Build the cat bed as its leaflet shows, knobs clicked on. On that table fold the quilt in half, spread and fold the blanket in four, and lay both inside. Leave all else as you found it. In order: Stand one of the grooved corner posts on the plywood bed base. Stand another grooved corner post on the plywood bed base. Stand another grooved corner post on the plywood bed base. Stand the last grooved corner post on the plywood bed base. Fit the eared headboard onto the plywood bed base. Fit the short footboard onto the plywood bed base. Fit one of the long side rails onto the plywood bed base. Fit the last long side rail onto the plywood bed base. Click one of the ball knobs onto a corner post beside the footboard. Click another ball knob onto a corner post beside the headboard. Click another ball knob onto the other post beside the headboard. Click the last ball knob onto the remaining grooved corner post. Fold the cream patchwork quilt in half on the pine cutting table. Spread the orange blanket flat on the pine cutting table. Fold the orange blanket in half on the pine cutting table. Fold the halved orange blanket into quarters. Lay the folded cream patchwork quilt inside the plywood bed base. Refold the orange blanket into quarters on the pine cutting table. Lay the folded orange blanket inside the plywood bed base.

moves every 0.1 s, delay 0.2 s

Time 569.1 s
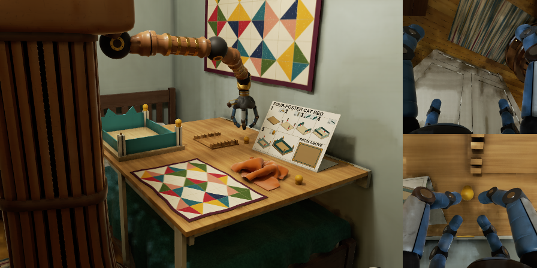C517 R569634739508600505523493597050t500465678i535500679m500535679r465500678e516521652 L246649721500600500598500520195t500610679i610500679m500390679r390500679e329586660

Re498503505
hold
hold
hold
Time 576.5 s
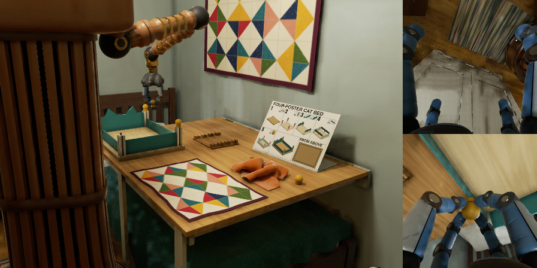C517 R427600753500599511428492569029t500477677i525500678m500526678r477500678e493485681 L246649721500600500598500520195t500610679i610500679m500390679r390500679e330586659

R449500500500490500500e472507526
R449500500500490500500e471507525
R449500500501490501500e469506524
R449500499501490501500e467506523
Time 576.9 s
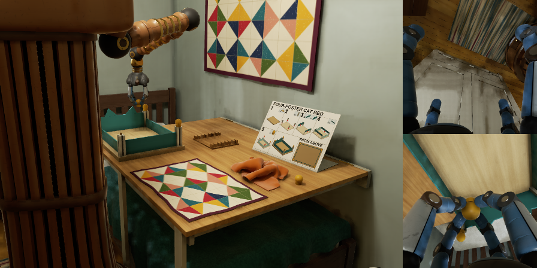C517 R405600754499599510418493557029t500477677i525500678m500526678r477500678e481487693 L246649721500600500598500520195t500610679i610500679m500390679r390500679e330586659

R449499499500490500500e465507523
R449500500500490500500e464509522
R449500500501490500500e464508520
R450500500501490500500e461508519
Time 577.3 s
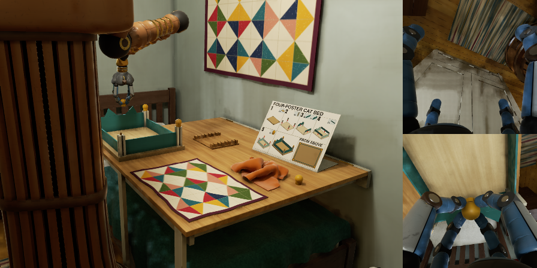C517 R382600755497599510410493543029t500478677i525500678m500526678r477500678e466490703 L246649721500600500598500520195t500610679i610500679m500390679r390500679e330586659

R450500500500490500500e462509517
R450504501500491501500e460511516
R451509504501493501500
R458516506501495500500
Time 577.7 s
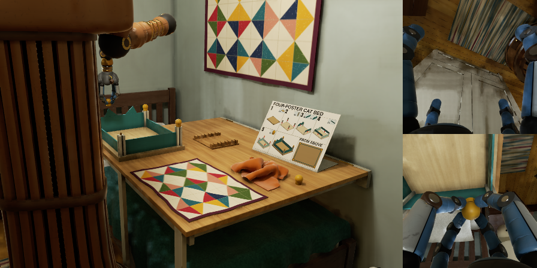C517 R360601756495600509404493529029t500478677i525500678m500526678r477500678e450493711 L246649721500600500598500520195t500610679i610500679m500390679r390500679e330586659

R469523507
R482525506e478517506
R493522502
R500514500i465503478r532502479
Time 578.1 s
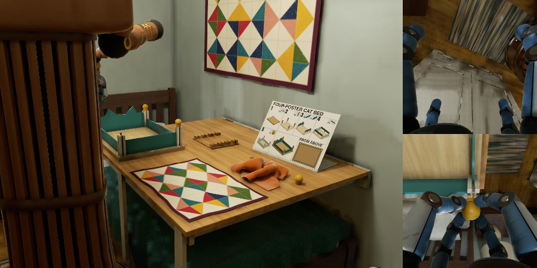C517 R343609760495600509403493523029t500478677i525500678m500526678r477500678e436502716 L246649721500600500598500520195t500610679i610500679m500390679r390500679e330587659

R501506499
hold
hold
hold
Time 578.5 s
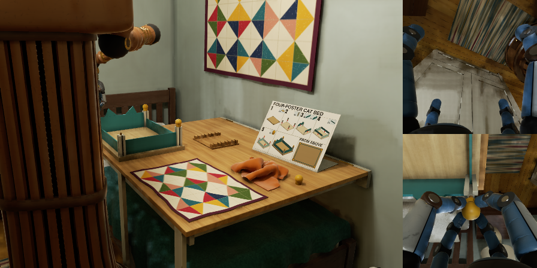C517 R343614761495599509403493523029t500478677i525500678m500526678r477500678e435504716 L246649721500600500598500520195t500610679i610500679m500390679r390500679e330587659

hold
R500500498
hold
R500501498
hold
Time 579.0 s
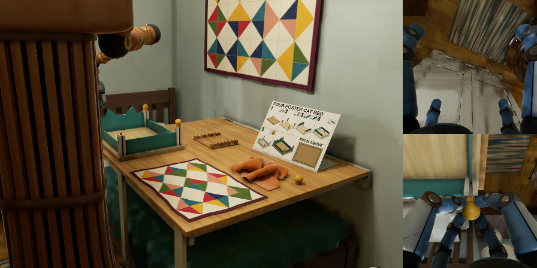C517 R343614760495599509403493523029t500478677i525500678m500526678r477500678e435504716 L246649721500600500598500520195t500610679i610500679m500390679r390500679e330587659

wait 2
R500501498
R501502497
R500503498
R500504499
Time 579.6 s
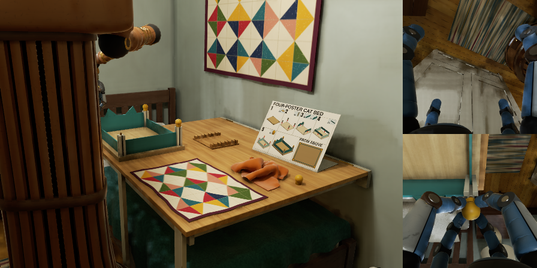C517 R343614760495599509403493523029t500478677i525500678m500526678r477500678e436504716 L246649721500600500598500520195t500610679i610500679m500390679r390500679e330587659

R500505499
R500505499
R500505499
R500505498i465503477m501465477
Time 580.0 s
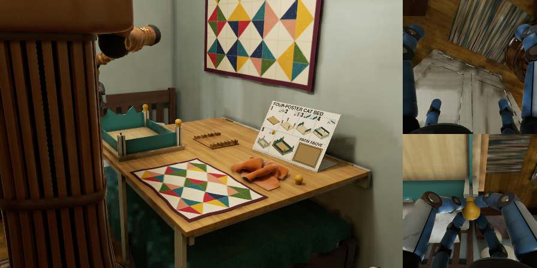C517 R343616760495599509403493523029t500478677i525500678m500526678r477500678e436506717 L246649721500600500598500520195t500610679i610500679m500390679r390500679e330587659

hold
hold
hold
R499501499
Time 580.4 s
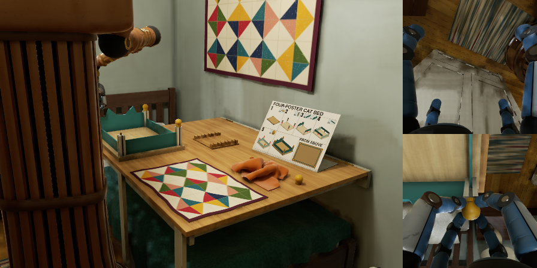C517 R343618760495599509403493523029t500478677i525500678m500526678r477500678e435507717 L246649721500600500598500520195t500610679i610500679m500390679r390500679e330587659

R499502499
R500503499
R500503499
hold
hold
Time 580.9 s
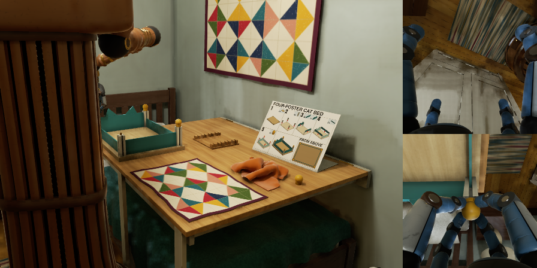C517 R343618760495599509403493523029t500478677i525500678m500526678r477500678e435507717 L246649721500600500598500520195t500610679i610500679m500390679r390500679e330587659

R500504499
R500506499
R500507499
R500508499
R500509499
R500510499t501519489i466503478m502465478r532503480
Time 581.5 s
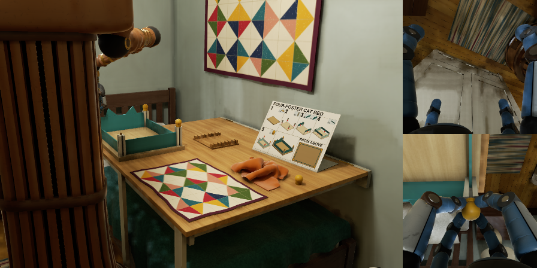C517 R343618760495599509403492523029t500478677i525500678m500526678r477500677e435508717 L246649721500600500598500520195t500610679i610500679m500390679r390500679e330587659

R500510499t500521487i466500479m500466479r533500479
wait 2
R501511499
R501512499
Re495503501
hold
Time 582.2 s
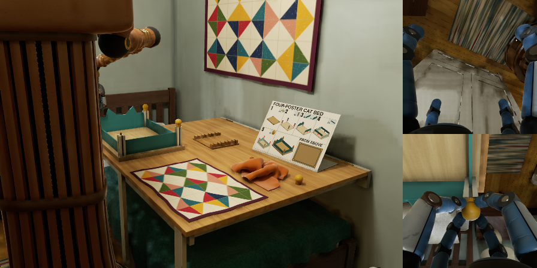C517 R343618760494599509403492523028t500478677i525500677m499526678r477500677e435508717 L246649721500600500598500520195t500610679i610500679m500390679r390500679e330586659

R501510499
R501507499
R500504499
R500501499
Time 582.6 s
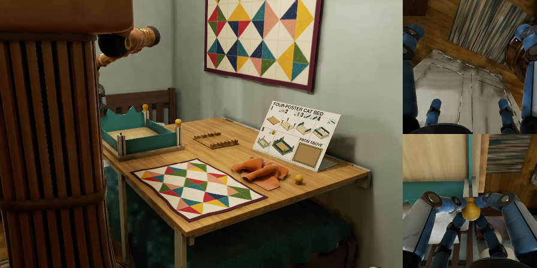C517 R343618760494599509403492523028t500478677i525500677m499526678r477500677e435507717 L246649721500600500598500520195t500610679i610500679m500390679r390500679e330587659

R500498498
R500497498
R500496499
hold
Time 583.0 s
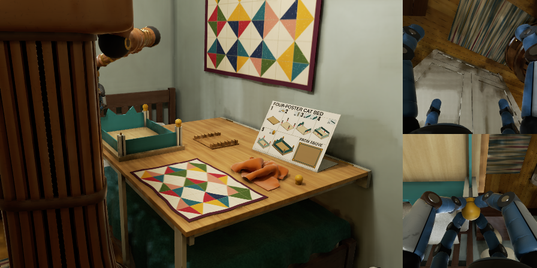C517 R343618760495599509403493523029t500478677i525500678m499526678r477500678e435507717 L246649722500600500598500520195t500610679i610500679m500390679r390500679e330587659

hold
hold
R500502499
R500504499
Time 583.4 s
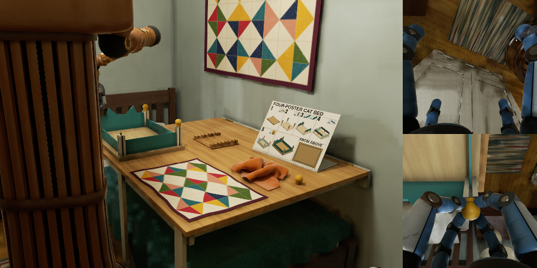C517 R343617760495599509403493523029t500478677i525500678m499526678r477500678e435507717 L246649721500600500598500520195t500610679i610500679m500390679r390500679e330587659

R500505499
R500505499
hold
hold
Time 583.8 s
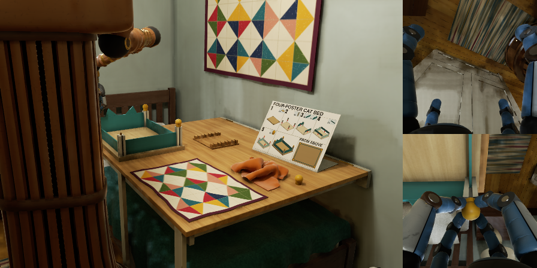C517 R343618760494599509403492523029t500478677i525500678m499526678r477500678e435507717 L246649721500600500598500520195t500610679i610500679m500390679r390500679e330587659

hold
R500503499t500511494i482500491m500482491r518500491
R500502498t500499500i499500500m500499500r501500500
Ri501500500m500501500r499500500
R500502499t500499500i501500500m500501500r499500500
Rt500499499i501500499m500501499r499500499
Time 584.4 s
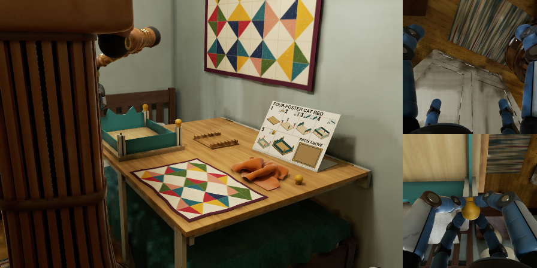C517 R343618760495599509403493523032t500476678i526500678m499527678r475499679e435507717 L246649721500600500598500520195t500610679i610500679m500390679r390500679e330587659

R500501498t500498499i502500499m500502499r498500499
Rt500492501i507500500m500507500r491500500
Rt500492502i508500501m501508501
Ri505500501m501505501
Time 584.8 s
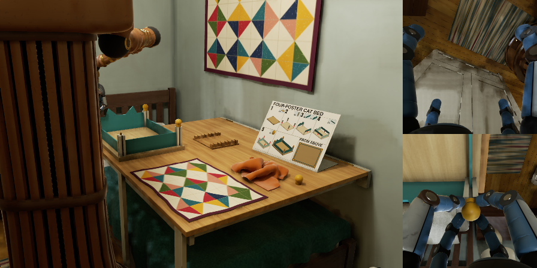C517 R343619760495599509403493523038t500472677i529500678m499530678r472499678e435508717 L246649721500600500598500520195t500610679i610500679m500390679r390500679e330587659

Rt500497501m501501501
R500499499 L500500499t500497500i497500500m500503500r503500500
R500495499e498494500 L500494498t500492500i491500500m500509500r509500500
R500489499t500499500 L501485497t500488500i488500500m500512500r512500500
R499482498 L502475496t500490500i489500500m500511500r511500500
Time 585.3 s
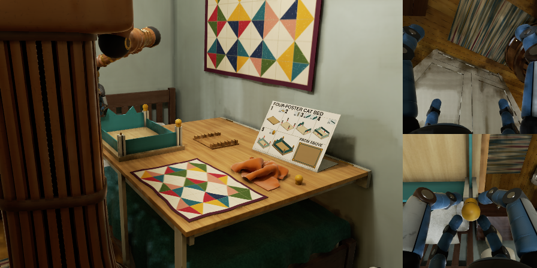C517 R343618760495599509403493523049t500466679i534500678m500535679r466499678e435506717 L246649721500600500598500520195t500608679i608500679m500392679r392500679e330586659

R501477498 L502466495t500492500i489500500m500511500r511500500e504486511
R508474499499501500500 L500459492t500495500i489500500m500511500r511500500e511470521
R516475500499502499500 L498455488t500495500i489500500m500511500r511500500e516454530
R526481499498504499500 L496454484t500494500i489500500m500511500r511500500e515446532
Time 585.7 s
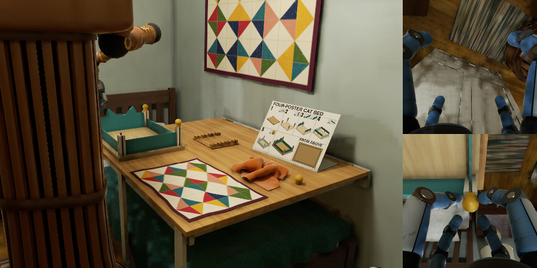C517 R343609760495599509403493523050t500465679i534500678m500535679r466499678e438500716 L246636720500600501598500520167t500594679i593500679m500407679r407500679e334580663

R534486499497507499500 L493456480t500492500i489500500m500511500r511500500e511446529
R539489499497508499500 L490457478t500492500i489500500m500511500r511500500e505448526
R540490500497507498500 L489458477t500491500i488500500m500512500r512500500e501451523
R541490499497507498500 L488458476t500491500i488500500m500512500r512500500e499450521
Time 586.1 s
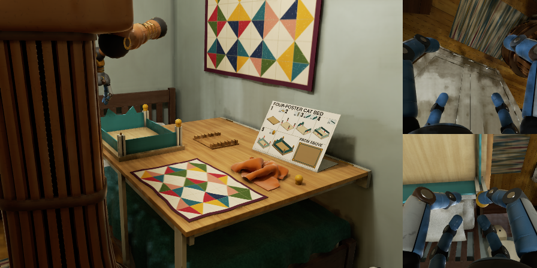C517 R356601760496600507405495531050t500465679i534500678m500535679r466499678e449495712 L244616713500600502598500520145t500586679i579500679m500421679r421500679e340557675

R540491499497508498500 L488458477t500491500i495500500m500505500r505500500e495455518
R536491499497507499500 L489462479t500491500i495500500m500505500r505500500e495456515
R531493499497506499500 L491468481t500491500e494462512
R524495499498504499500 L493476486t500499499i496500499m500504499r504500499e493476508
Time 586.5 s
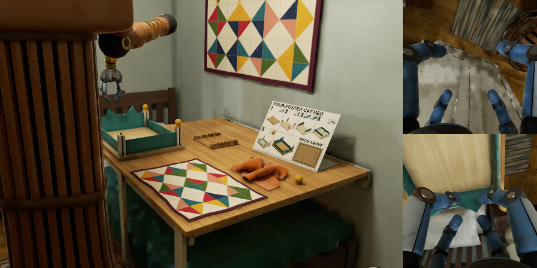C517 R375597759499600503409498542050t500465679i534500678m500535679r466499678e461490706 L239597703500600501598500520123t500575679i568500679m500432679r432500679e340537682

R515496499499503499500 L494484490t500491498i483500497m500517497r517500497
R507498499 L496492495t500496500i499500500m500501500r501500500
L498498497499499500500t500493500i494500500m500506500r506500500
R499500499 L499501499t500500501i508500501m500492501r492500501
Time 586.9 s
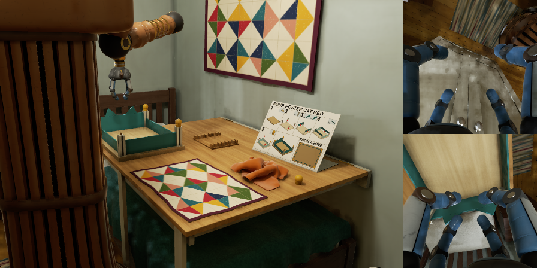C517 R384594759499600500412499547050t500465679i534500678m500535679r466499678e466489703 L237587698500600501598500520104t500566678i558500678m500442678r442500678e339531685

hold
hold
L499501498
hold
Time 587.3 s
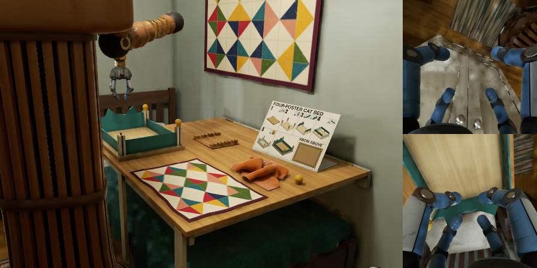C517 R384594759500600500412500547050t500465679i534500678m500535679r466499678e466489703 L237587698500600500598500521108t500564679i563500678m500437678r437500678e339531685

L498502497
L498502497
hold
hold
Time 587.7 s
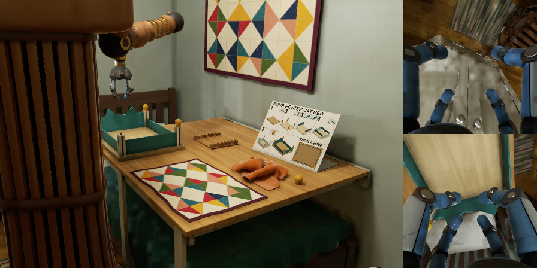C517 R384594759500600500412500547050t500465679i534500678m500535679r466499678e466489703 L236587697500600500598500521109t500564679i564500678m500436678r436500678e339531685

hold
B500500497
B500500490
B500500480
B500500471
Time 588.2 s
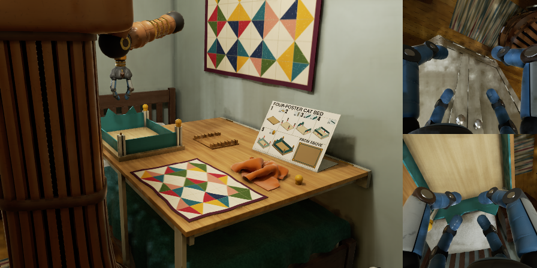C517 R387594759500600500412500548050t500465679i534500678m500535679r466499678e468489702 L238587699500600500598500519109t500564679i564500678m500436678r436500678e340531685

R501500499500500500500 B500500462
B500500454
B500500446
R499501498 B500500439
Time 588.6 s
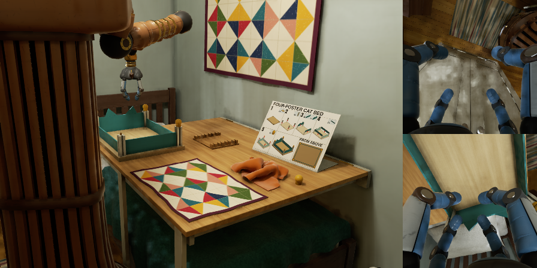C517 R408594755500600500419500558050t500465679i534500678m500535679r466499678e481489689 L253587712500600500600500508109t500564679i564500678m500436678r436500678e353531686

B500500434
B500500429
B500500425
B500500422
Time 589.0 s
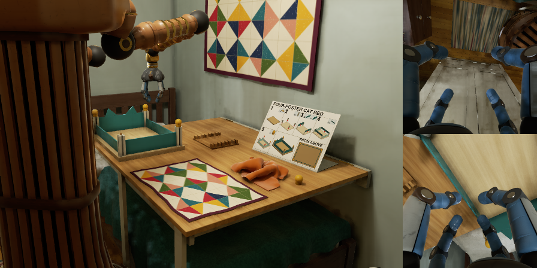C517 R443594741500600500432500573050t500465679i534500678m500535679r466499678e502489662 L283587731500600500599500488109t500564679i564500678m500436678r436500678e375531685

B500500421
B500500421
B500500422
B500500424
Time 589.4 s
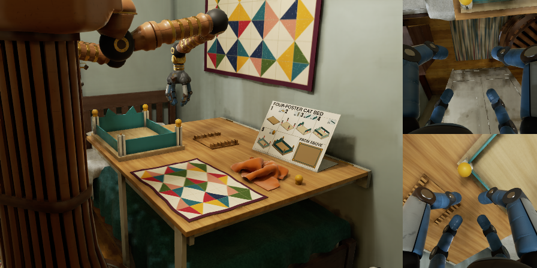C517 R481594716500600500452500588050t500465679i534500678m500535679r466499678e519489625 L323587744500600500593500464109t500564679i564500678m500436678r436500678e401531678

B500500427
B500500431
B500500436
B500500443
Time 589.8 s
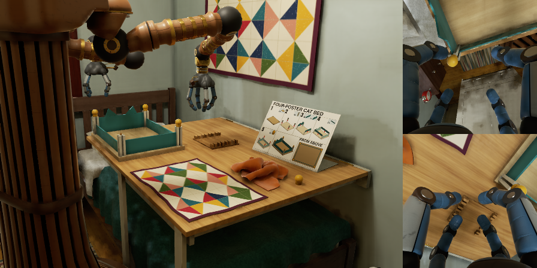C517 R509594685500600500473500596050t500465679i534500678m500535679r466499678e526489588 L362587748500600500583500444109t500564679i564500678m500436678r436500678e424531666

B500500450
B500500458
B500500466
B500500475
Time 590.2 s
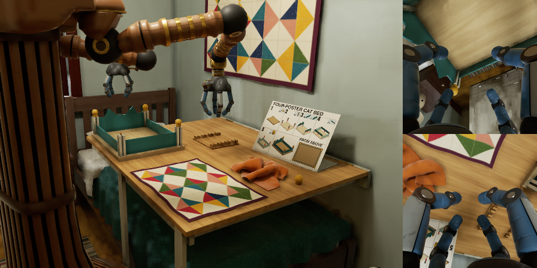C517 R525594660500600500488500599050t500465679i534500678m500535679r466499678e526489561 L389587746500600500573500432109t500564679i564500678m500436678r436500678e437531655

B500500485
B500500494
hold
hold
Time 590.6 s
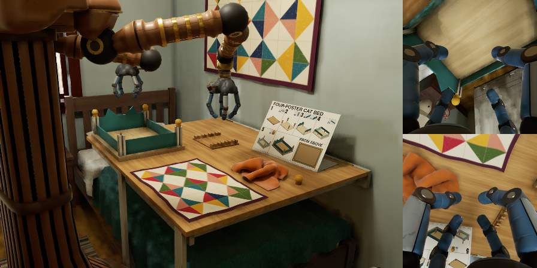C517 R529594651500600500493500600050t500465679i534500678m500535679r466499678e525489552 L398587744500600500569500428109t500564679i564500678m500436678r436500678e441531651

hold
hold
R505501496500501500500
R512501493500503500500
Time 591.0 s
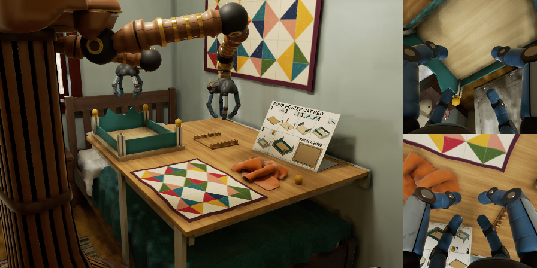C517 R529594651500600500493500600050t500465679i534500678m500535679r466499678e525489553 L398587744500600500569500428109t500564679i564500678m500436678r436500678e441531651

R521502489500505499500
R528503486501506499500e501502491
R535504483501507499500e501502489
R538504481500508499500e502507489
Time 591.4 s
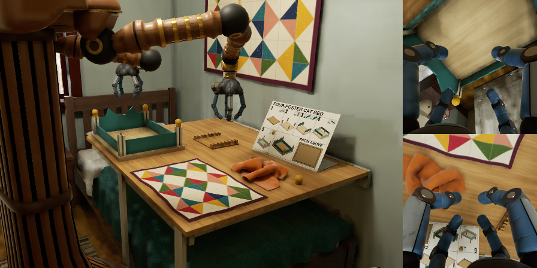C517 R538595646501600500500500600050t500465679i534500678m500535679r466499678e525490548 L398587744500600500569500428109t500564679i564500678m500436678r436500678e441531650

R540505479500509499500e502509489 L498501500
R541505479501509499500e501507489
R541504480501509499500e501507492
R540503480500509498500e501507495
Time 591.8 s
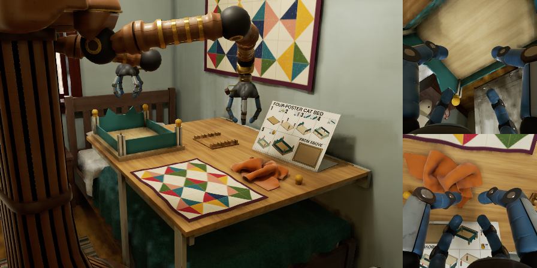C517 R556597637501600501513499599050t500465679i534500678m500535679r466499678e526493542 L398587744500600500569500428109t500564679i564500678m500436678r436500678e441531651

R536503482500508498500e501508497
R530503485500506499500e501509499
R523503488500505499500e501507501
R515502492500504499500e500503502
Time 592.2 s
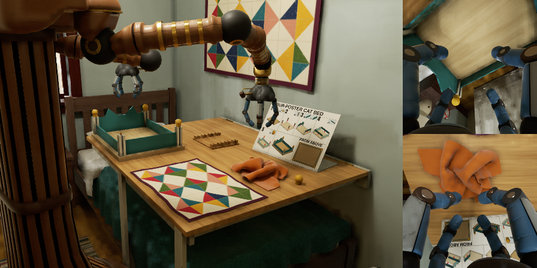C517 R573599629502600501525498597050t500465679i534500678m500535679r466499678e526497539 L398587744500600500569500428109t500564679i564500678m500436678r436500678e441531651

R506500496e500502503
R500499499
R498500500500500499500
hold
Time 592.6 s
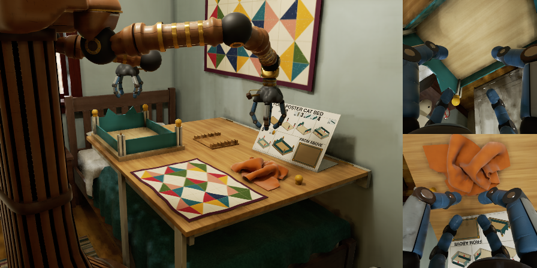C517 R578599626502600501528498596050t500465679i534500678m500535679r466499678e526497538 L398587744500600500569500428109t500564679i564500678m500436678r436500678e441531651

R499501499
R503503495500501499500
R508507490500503499500
R514512483501505498500
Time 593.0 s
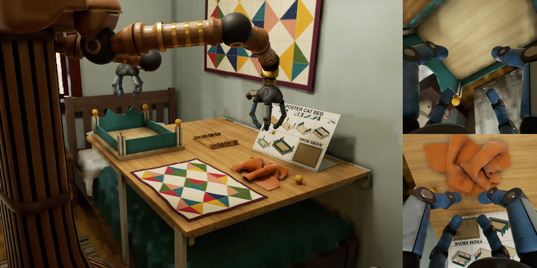C517 R578600626503600501529498596050t500465679i534500678m500535679r466499678e526498538 L398587744500600500569500428109t500564679i564500678m500436678r436500678e441531651

R520516478501506497500e501511493
R525520472501507497500e500511491
R527522470502508497500e500514489
R528523469502508497500e500516490
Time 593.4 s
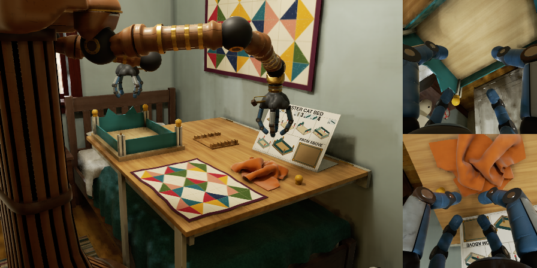C517 R587607616506600502537496593050t500465679i534500678m500535679r466499678e526502533 L398587744500600500569500428109t500564679i564500678m500436678r436500678e441531651

R528524469501508496500
R527528474501507497500
R525533480501505497500
R519535487500503498500e501527513
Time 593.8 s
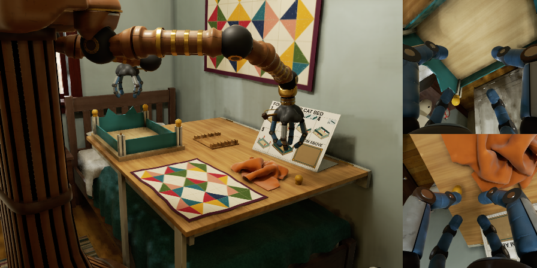C517 R600618603510599503548492588050t500465679i534500678m500535679r466499678e526511529 L398587744500600500569500428109t500564679i564500678m500436678r436500678e441531651

R514533494e500526517
R509525498e500523516
R505517499e499516512
R501508500e500506510
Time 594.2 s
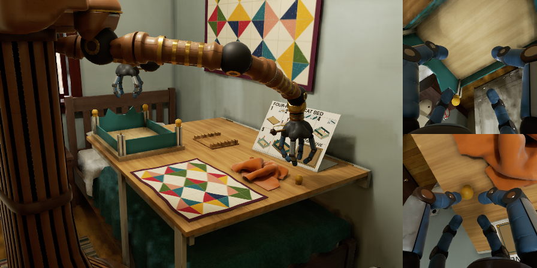C517 R608633598511599503550492586050t500465679i534500678m500535679r466499678e526522533 L398587744500600500569500428109t500564679i564500678m500436678r436500678e441531651

Re500503506
hold
R498500500
R499501501t500502500i498500501m500498500r502501501
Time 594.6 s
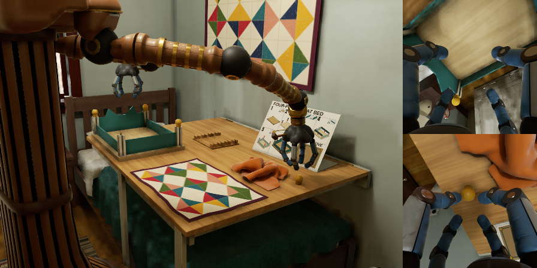C517 R609635598512599503550491586050t500465679i534500678m500535679r466499678e526523534 L398587744500600500569500428109t500564679i564500678m500436678r436500678e441531651

R499505500t500503499i497500499m500495498r503501499
R499510499t500502500i499500500m500498500r501500500
R500517499
R501522498m500501501
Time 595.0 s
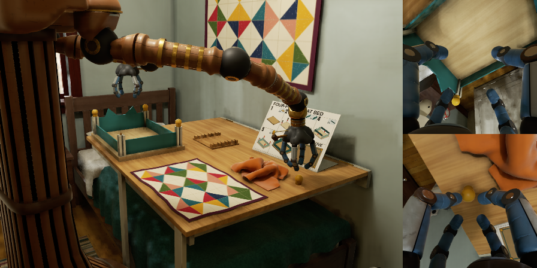C517 R609637598512599503550492586044t500468678i532500678m500531678r468500678e526526535 L398587744500600500569500428109t500564679i564500678m500436678r436500678e441531651

R500524498
R500523499e497517514
R500519499e497514513
R500512499e497509510
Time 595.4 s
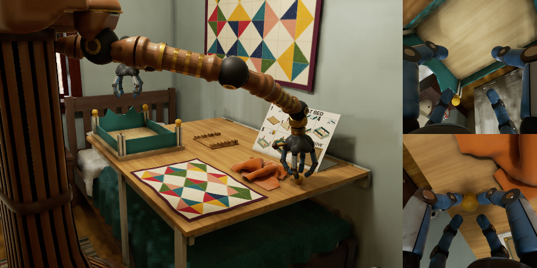C517 R610648598511599503550492586045t500468679i533500679m500532679r467500678e525533539 L398587744500600500569500428109t500564679i564500678m500436678r436500678e441531651

R498506499
hold
hold
hold
